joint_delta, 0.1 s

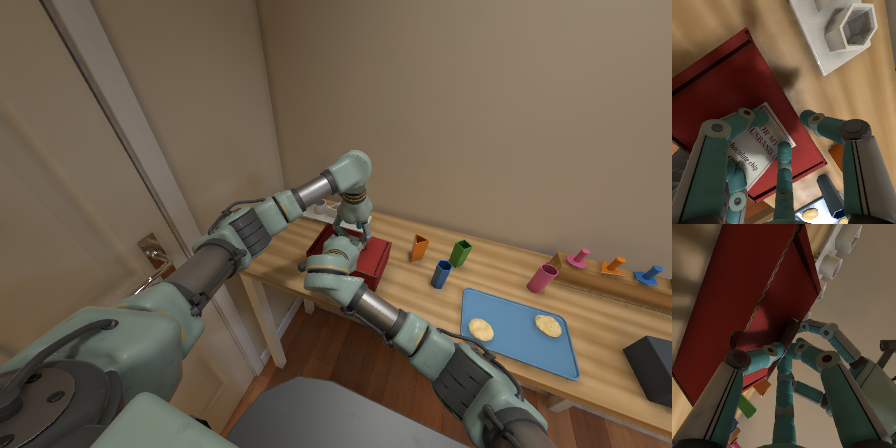R joints 48 -14 -72 82 21 -101 103, 564 201 111, 83 15 -54, 55 -1 84, 0, tips 0 -8 147, 6 4 146, -6 5 146. L joints 65 24 -55 71 94 -117 -107, 640 201 97, 18 -1 -98, 98 -3 18, 42, tips 0 29 147, 25 -14 146, -25 -14 146. Torso joints 462. Base. Head 23 41. Camera 103 35 626, 69 29 -66, 39 -92 0

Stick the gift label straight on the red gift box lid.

R501499500499501501499500t500507496i492495496m508495495 L495499501496493507494501t500500500i500499501m500499500 B500500500
